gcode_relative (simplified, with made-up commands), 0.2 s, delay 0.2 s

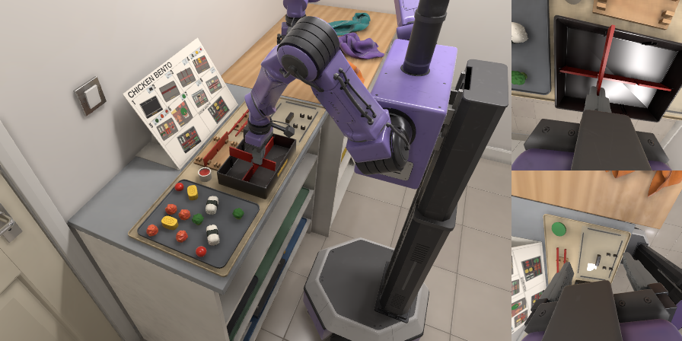R 464 -260 217, 0 0 -100, -93 -37 0, 94. L 421 154 83, 7 0 -100, -1 -100 0, 3. Base. Camera 34 916 850, 34 -64 -69, -90 -43 -4

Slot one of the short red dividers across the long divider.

T2 G91 G1 X1.6 Y1.0 Z-4.8 A0.2 B1.9 C0.0 S0.0
